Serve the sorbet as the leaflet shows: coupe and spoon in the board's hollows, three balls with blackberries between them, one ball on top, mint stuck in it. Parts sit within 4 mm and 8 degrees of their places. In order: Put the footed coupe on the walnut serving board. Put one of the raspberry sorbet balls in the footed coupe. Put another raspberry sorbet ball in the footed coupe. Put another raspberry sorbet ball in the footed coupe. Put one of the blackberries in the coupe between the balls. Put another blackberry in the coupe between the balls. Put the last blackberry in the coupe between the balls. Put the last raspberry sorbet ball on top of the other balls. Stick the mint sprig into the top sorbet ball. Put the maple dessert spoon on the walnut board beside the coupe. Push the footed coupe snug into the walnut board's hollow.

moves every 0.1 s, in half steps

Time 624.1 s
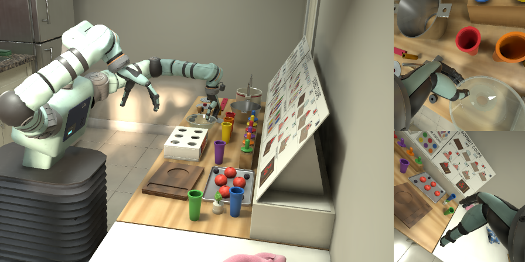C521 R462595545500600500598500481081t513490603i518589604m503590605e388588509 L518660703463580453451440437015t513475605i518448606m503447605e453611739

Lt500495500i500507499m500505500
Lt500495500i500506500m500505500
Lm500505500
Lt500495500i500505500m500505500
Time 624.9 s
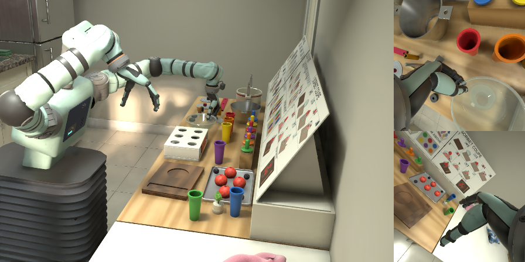C521 R463595545500600500598500481081t513490603i518589604m503590605e388588509 L518657703463580453451440437000t513467605i518455606m503455606e453611739

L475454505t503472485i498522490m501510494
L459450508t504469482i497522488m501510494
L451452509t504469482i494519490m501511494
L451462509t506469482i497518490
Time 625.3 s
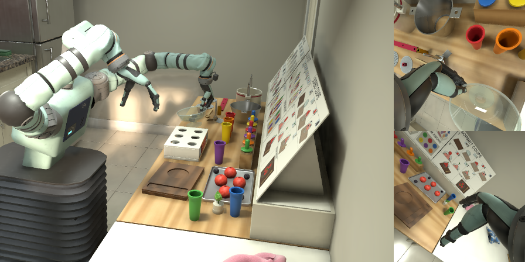C521 R462595545500600500598500481081t513490603i518589604m503590605e388588509 L510648704464581453450441437000t509466604i518460604m505455605e447606744

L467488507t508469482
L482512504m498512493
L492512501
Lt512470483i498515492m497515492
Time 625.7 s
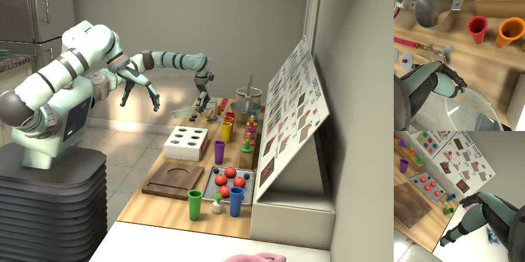C521 R463595545500600500598501481081t513490603i518589604m503590605e388588509 L506650705464580453450440437000t507465603i517463603m508454605e444605747

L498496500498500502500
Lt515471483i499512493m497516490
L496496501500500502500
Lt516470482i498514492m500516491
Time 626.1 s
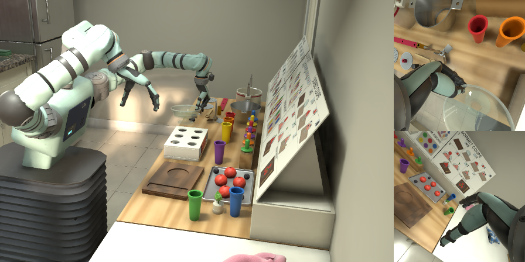C521 R462595545500600500598500481081t513490603i518589604m503590605e388588509 L506650705463580453451440437000t508465603i517460604m503454605e444605747

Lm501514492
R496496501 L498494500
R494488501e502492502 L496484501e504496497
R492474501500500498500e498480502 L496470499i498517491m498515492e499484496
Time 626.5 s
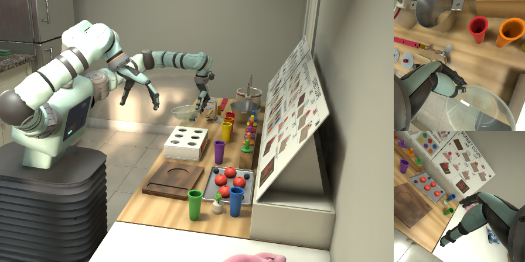C521 R462593545500600500598500482081t513490603i518589604m503590605e388587509 L506648705463580453451440437000t509466604i518460604m507454605e444605747

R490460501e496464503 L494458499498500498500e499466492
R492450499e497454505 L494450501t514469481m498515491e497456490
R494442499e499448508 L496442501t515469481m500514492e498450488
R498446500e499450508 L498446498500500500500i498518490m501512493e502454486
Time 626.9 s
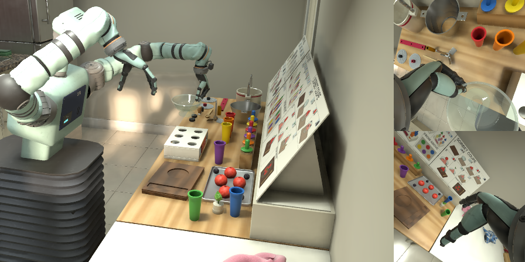C521 R461581545501600500598499481081t513490603i518589604m503590605e387577510 L505636705464580452450440437000t511466604i517459605m503456604e442595745

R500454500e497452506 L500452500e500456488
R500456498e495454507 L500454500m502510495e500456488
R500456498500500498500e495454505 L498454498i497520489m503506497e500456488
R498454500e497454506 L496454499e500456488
